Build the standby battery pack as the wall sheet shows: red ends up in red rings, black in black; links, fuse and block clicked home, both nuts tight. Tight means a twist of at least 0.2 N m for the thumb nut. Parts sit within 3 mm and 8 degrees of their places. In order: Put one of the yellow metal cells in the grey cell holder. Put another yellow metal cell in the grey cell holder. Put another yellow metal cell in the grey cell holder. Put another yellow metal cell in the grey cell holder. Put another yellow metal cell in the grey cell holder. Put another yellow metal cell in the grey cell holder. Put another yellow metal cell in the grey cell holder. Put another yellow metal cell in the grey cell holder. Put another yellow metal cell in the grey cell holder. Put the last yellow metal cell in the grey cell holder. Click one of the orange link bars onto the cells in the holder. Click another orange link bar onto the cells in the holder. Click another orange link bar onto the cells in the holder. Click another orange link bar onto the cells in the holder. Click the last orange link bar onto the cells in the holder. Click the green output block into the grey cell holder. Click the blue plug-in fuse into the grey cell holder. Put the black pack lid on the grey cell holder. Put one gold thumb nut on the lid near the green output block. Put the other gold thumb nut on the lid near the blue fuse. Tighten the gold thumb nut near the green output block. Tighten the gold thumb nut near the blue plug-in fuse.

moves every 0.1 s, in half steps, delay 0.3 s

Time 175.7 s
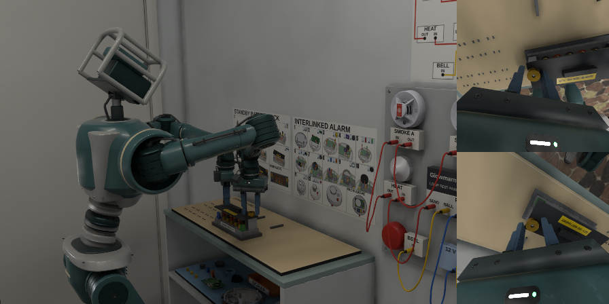C511 R517640685500600499406501534034e524558617 L493642723497600502509502400034e435573766

R500500500499386502500 L500500500501374498500
R499500502500386500500 L500500500503376499500
R500500500500394500500 L500500500502376501500
R500500500500432500500 L500500500500376500500
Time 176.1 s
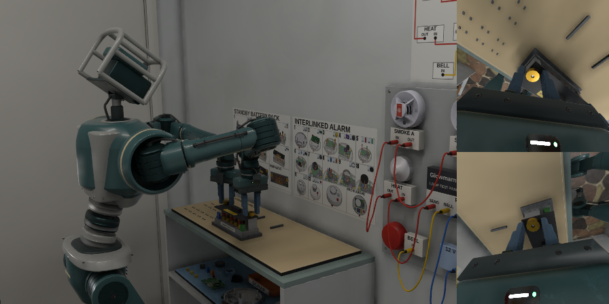C511 R517640685500600499410500455034e525560616 L493642723497600502583503445034e435573766

R500500500500474500500 L500500500501384498500
R500500500500496500500 L500500500503426499500
L500500500502470501500
hold
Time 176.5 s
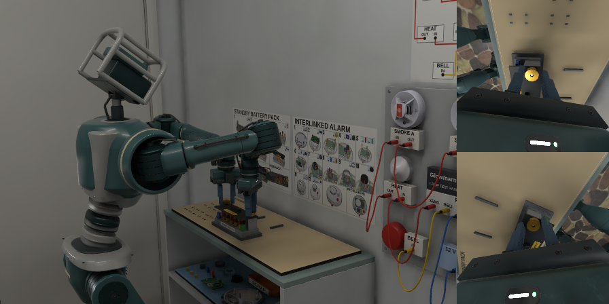C511 R517640685500600499461499408034e525562615 L493642723497600501592502540034e436573766

hold
R500500500500500500466 L500500500498500499466
hold
hold
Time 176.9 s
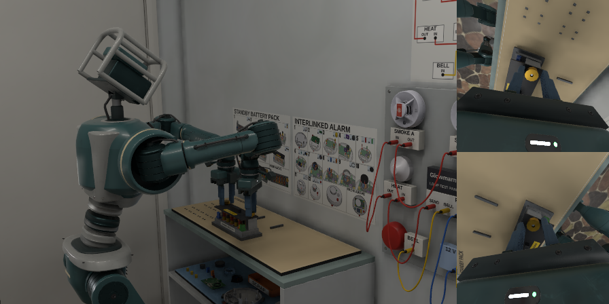C511 R517640685500600499462499408034e525562615 L493642723496600502580502560034e436573766

hold
R502500501500504500500 L502500501500506500500
R502500501500530500500 L502500501500530500500
R502500501500560500500e498490503 L502500501500560500500e501492498
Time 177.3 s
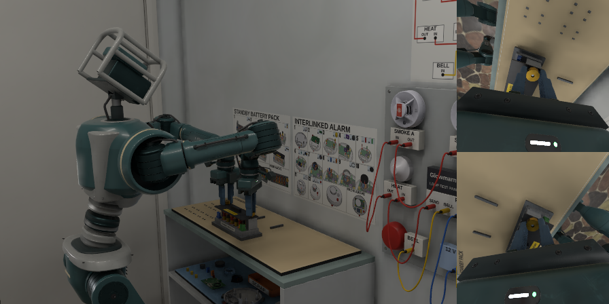C511 R517640685500600499462499408023e525562615 L493642723497600501580502560025e435573766

R500500500500586500500 L502500501500590500500
R500502500500602500500 L502500501500612500500
R500502500501612498500 L502500501499622502500
R500502500501614498500e497486501 L502500501499624502500
